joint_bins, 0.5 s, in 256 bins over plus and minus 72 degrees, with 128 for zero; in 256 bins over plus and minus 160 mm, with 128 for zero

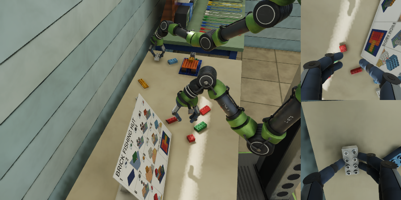R joints 48 43 48 26 -59 138, 573 -704 779, 0 0 -100, -98 21 0, 26, tips 0 -21 144, 12 22 146, -12 22 146. L joints -29 8 130 -19 -102 -160, 456 49 919, -1 0 -100, 100 1 -1, 35, tips 0 27 145, 12 -25 147, -12 -25 147. Torso joints 540. Base. Camera 575 803 1724, 3 -74 -67, -100 -1 -4

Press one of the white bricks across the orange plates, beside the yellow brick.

131 96 196 121 93 144 21 128 128 128 128 128 128 128 128 128 128 128 128 128 128 128 70 128 128 128 128 128 128 128 128 128 128 128 128 128
